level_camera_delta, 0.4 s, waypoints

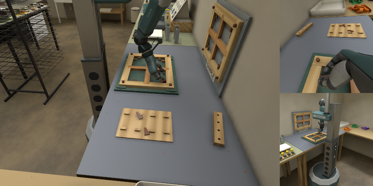R 137 510 812, 69 71 14, -21 38 -90, 10, tips 15 29 124, 15 65 125, 7 44 74. Base. Camera 1366, 1 62 79, 100 -1 0

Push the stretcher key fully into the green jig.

R496496499539544502499t500500500i500499500m500500500
